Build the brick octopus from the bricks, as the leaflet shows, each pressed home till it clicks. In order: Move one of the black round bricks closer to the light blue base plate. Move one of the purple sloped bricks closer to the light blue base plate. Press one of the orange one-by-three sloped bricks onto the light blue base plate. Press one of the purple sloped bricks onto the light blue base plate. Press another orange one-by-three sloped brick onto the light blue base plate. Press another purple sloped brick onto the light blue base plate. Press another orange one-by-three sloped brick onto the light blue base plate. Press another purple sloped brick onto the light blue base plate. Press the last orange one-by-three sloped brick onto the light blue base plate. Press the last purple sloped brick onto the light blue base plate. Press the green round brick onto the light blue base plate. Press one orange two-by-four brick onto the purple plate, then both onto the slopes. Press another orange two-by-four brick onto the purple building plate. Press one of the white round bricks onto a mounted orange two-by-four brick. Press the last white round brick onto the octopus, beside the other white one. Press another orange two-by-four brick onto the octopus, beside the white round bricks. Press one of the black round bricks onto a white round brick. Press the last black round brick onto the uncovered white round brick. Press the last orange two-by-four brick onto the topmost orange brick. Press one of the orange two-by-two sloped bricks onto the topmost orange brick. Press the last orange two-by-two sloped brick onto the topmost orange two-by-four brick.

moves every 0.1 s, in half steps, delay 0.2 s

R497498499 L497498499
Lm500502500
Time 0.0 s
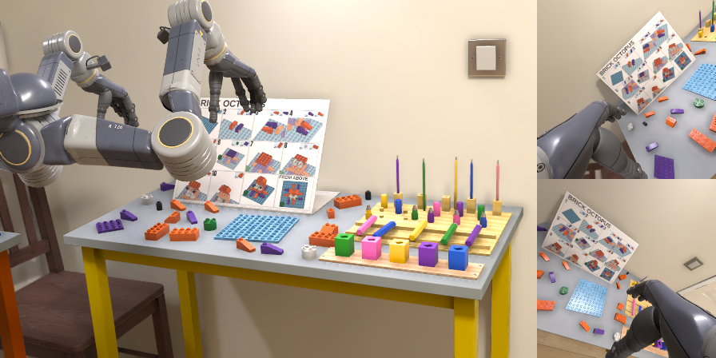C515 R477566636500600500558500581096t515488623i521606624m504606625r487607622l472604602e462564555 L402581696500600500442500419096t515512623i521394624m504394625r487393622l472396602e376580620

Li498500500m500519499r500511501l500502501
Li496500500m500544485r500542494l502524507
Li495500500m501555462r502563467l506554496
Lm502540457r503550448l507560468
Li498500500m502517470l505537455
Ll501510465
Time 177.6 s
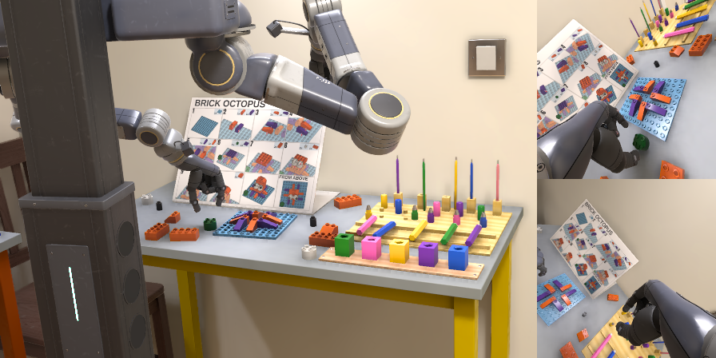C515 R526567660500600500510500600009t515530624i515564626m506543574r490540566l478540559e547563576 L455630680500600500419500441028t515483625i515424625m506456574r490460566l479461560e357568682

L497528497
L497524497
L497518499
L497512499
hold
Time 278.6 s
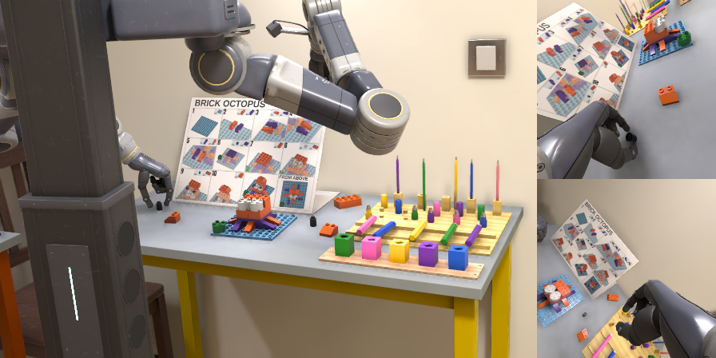C515 R526567660500600500510500600009t515530624i515564626m506543574r490540566l478540559e546564576 L416640724500600500401500483015t515474625i515432626m507457574r490460566l479461560e337573669

Lt500494500i500506500
hold
Lt500494500i500507500
Lt500495500i501507500
Lt500495500i501507500
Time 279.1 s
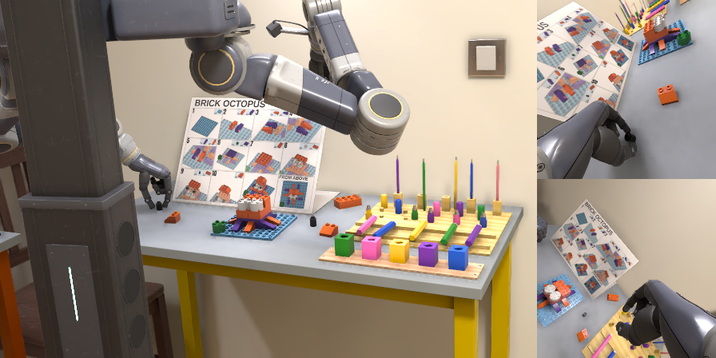C515 R526567660500600500510500600009t515530624i515564626m506543574r490540566l478540559e546563576 L416640724500600500401500483007t515469625i515437626m507457574r490460566l479461560e337574669

Lt500498499i500504499
Lt501494498i501507497m500500499r500500499l500500499
Lt501489496i502511495m500500497r500500497l500500497
Lt501487496i502511496l501500497
Lm500500497r500500497
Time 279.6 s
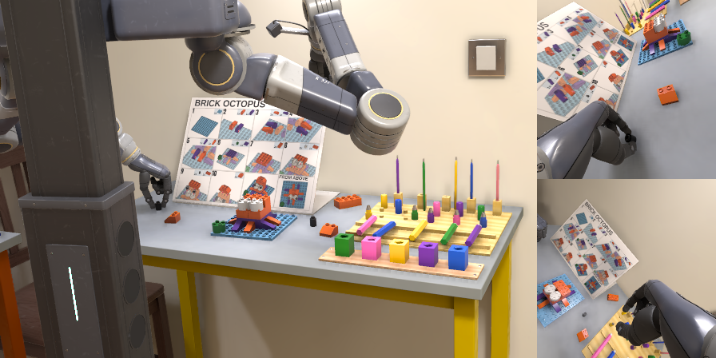C515 R526567660500600500510500600009t515530624i515564626m506543574r490540566l478540559e546564576 L416640724500600500401500483004t515468625i516441626m507457574r490460566l479461559e337574669

Lm500500497r500500497l501499497
Lm500500497r500500497
hold
Lm500500497r500500497l500500498
hold
L499494498m500500497r500499497l500500498
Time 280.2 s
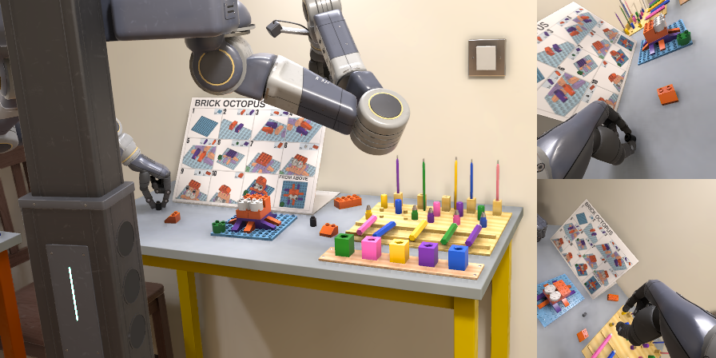C515 R526567660500600500510500600009t515530624i515564626m506543574r490540566l478540559e546564576 L416640724500600500401500483003t515467624i516441626m507456569r490460561l479460554e337574669

L499486498
L497478499m500500497l500499499
L497474499r499499499l500499499
L499470498
L499464498m500499499r499499499l500499499
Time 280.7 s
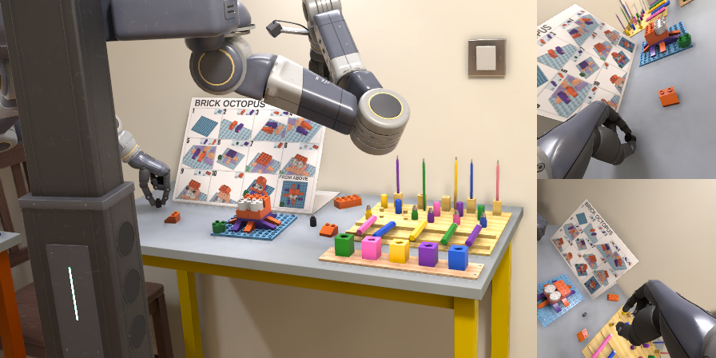C515 R526567660500600500510500600009t515530624i515564626m506543574r490540566l478540559e546564576 L416638724500600500401500483003t515467624i516441626m507456565r491459557l479460552e337573669

L504458494
L512454487e492474512
L530454471500498500500
L551458455500496500500
L567466440500494500500
